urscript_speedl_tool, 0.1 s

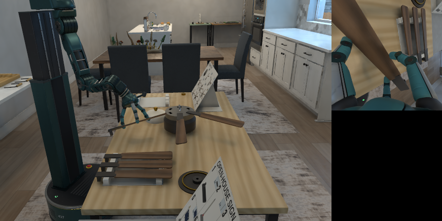R -177 591 1340, 31 80 -51, -66 -20 -72, 105, tips 0 -90 149, 13 8 154, -67 39 152. Base. Camera 723, -1 37 93, 100 3 0

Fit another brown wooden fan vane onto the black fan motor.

speedl(in_tool([0.029, -0.018, -0.005, 0.17, 0.45, -1.18]), a=5)
rq_move(99)
set_thumb([0.000, 0.000, 0.000])
set_index([0.000, 0.000, 0.000])
set_middle([0.000, 0.000, 0.000])
set_base([0.000, 0.000, 0.00])
